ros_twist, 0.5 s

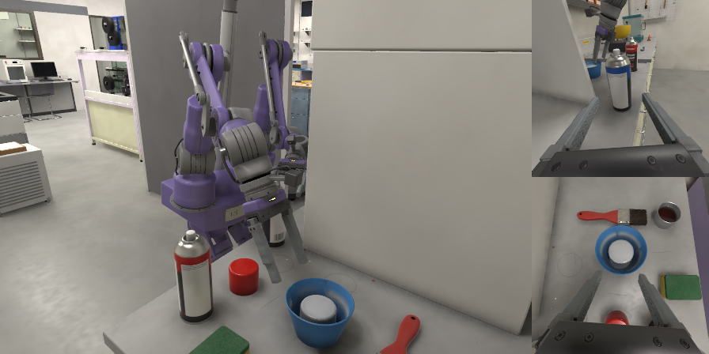R 516 -450 106, 48 -4 -88, -8 -100 0, 68. L 304 -170 109, 35 -90 -26, -93 -36 0, 80. Camera 800 -885 476, -58 74 -35, 79 62 1

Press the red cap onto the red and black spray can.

right_twist: {linear: {x: -0.195, y: 0.009, z: -0.028}, angular: {x: -0.01, y: -0.04, z: -0.05}}
right_gripper: {position: 0.068}
left_twist: {linear: {x: 0.000, y: 0.000, z: 0.000}, angular: {x: 0.00, y: 0.00, z: 0.00}}
left_gripper: {position: 0.080}
